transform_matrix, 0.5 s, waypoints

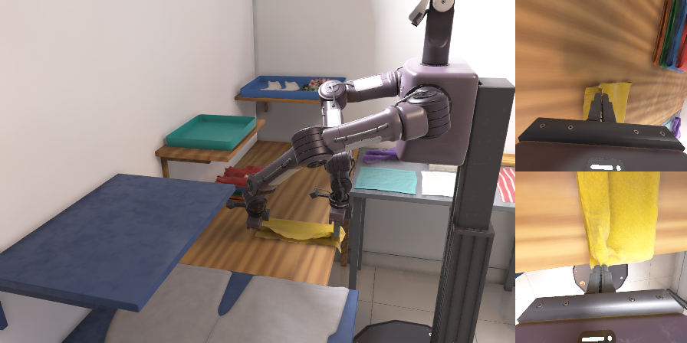R 309 36 827, 4 -11 -99, -1 -99 11, 2. L 590 50 829, 13 -56 -82, 0 -82 57, 2. Base. Camera 166 1374 1624, 28 -88 -39, -96 -29 -3
right matrix: 0.999 -0.006 0.039 0.309 -0.002 -0.994 -0.111 0.036 0.039 0.111 -0.993 0.827; gripper: 0.002
left matrix: 0.991 0.000 0.133 0.590 0.076 -0.824 -0.561 0.050 0.110 0.566 -0.817 0.829; gripper: 0.002
base: 0.000 0.000 0.000

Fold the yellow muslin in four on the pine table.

right matrix: 1.000 -0.004 0.014 0.306 -0.003 -0.992 -0.127 0.044 0.014 0.127 -0.992 0.815; gripper: 0.000
left matrix: 0.995 0.000 0.097 0.591 0.061 -0.779 -0.624 0.060 0.076 0.627 -0.776 0.815; gripper: 0.005
